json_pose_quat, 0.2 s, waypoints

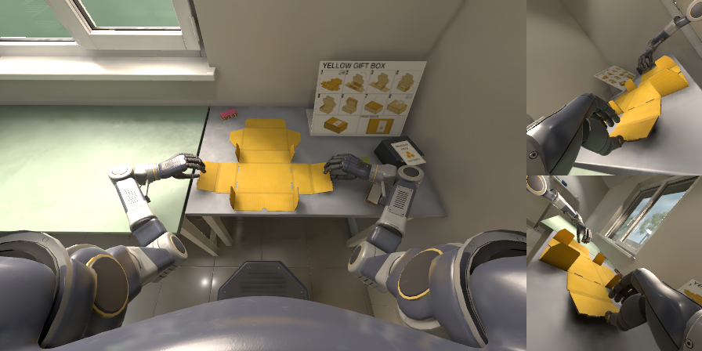R 479 -255 48, 28 52 -81, 36 72 59, 22, tips 12 26 125, 21 64 126, 4 63 125, -12 64 122, -28 66 109. L 486 244 46, 27 -56 -79, -33 71 -62, 22, tips 12 -26 125, 21 -63 125, 4 -63 126, -12 -64 122, -28 -66 109. Base. Head 0 58. Camera 101 -1 645, 53 0 -85, 0 -100 0
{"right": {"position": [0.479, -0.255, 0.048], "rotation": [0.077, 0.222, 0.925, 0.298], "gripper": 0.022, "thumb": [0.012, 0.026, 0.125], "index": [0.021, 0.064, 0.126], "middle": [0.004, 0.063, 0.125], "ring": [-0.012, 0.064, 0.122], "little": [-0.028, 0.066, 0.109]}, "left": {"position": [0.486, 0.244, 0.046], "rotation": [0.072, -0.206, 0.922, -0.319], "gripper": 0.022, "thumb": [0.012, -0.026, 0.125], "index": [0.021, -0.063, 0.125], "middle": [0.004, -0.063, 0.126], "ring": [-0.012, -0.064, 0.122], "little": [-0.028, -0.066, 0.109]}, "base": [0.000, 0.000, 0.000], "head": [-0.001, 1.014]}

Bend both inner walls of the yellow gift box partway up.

{"right": {"position": [0.480, -0.246, 0.055], "rotation": [0.063, 0.221, 0.937, 0.261], "gripper": 0.007, "thumb": [0.019, 0.037, 0.123], "index": [0.021, 0.063, 0.126], "middle": [0.004, 0.064, 0.126]}, "left": {"position": [0.486, 0.236, 0.053], "rotation": [0.061, -0.210, 0.937, -0.273], "gripper": 0.005, "thumb": [0.018, -0.035, 0.123], "middle": [0.004, -0.064, 0.125]}}
